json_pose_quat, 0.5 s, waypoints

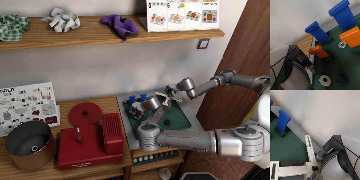R 629 -148 912, 1 4 -100, 96 -27 0, 18, tips 15 28 133, 17 77 135, 7 48 68, -11 46 60. L 706 139 866, 1 18 -98, -100 5 0, 26, tips 14 -22 134, 16 -80 135, 7 -47 80, -11 -43 71. Base. Camera 176 842 1915, 46 -58 -67, -74 -67 7
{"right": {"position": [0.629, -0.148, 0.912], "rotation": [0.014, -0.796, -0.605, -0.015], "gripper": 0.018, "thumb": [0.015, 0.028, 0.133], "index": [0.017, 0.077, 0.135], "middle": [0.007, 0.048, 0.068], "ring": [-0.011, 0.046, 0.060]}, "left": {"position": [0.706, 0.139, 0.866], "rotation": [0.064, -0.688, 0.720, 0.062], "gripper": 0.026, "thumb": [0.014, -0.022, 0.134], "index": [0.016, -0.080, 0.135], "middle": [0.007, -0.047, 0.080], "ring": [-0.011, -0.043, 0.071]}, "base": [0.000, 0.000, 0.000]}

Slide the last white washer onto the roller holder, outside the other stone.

{"right": {"position": [0.629, -0.148, 0.917], "rotation": [0.014, -0.796, -0.605, -0.016], "gripper": 0.004, "thumb": [0.016, 0.068, 0.115], "index": [0.023, 0.034, 0.116], "middle": [0.007, 0.049, 0.068], "ring": [-0.011, 0.046, 0.061]}, "left": {"position": [0.705, 0.129, 0.846], "rotation": [0.062, -0.699, 0.709, 0.064], "gripper": 0.019, "thumb": [0.015, -0.027, 0.134], "index": [0.016, -0.076, 0.135]}}
